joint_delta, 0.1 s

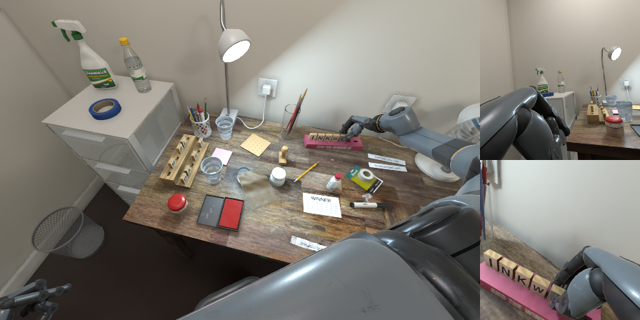R joints 3 79 -33 51 -35 33 140, 495 -659 56, 13 27 -95, 92 -40 1, 7, tips 18 34 124, 24 57 125, 6 58 124, -14 43 56. L joints -63 40 10 121 -26 40 87, 295 317 135, 42 -64 -64, -84 -1 -55, 0, tips 24 -44 81, 23 -47 124, 6 -44 75, -13 -40 67. Torso joints 638. Base. Head -22 52. Camera 119 -28 636, 57 -23 -79, -38 -93 0

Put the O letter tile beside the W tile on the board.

R503497500496500502497493t500508498i499495498m500499500r500500500 L500500500501500499500500t500500499i500500500m500500500r500500500 B500500500
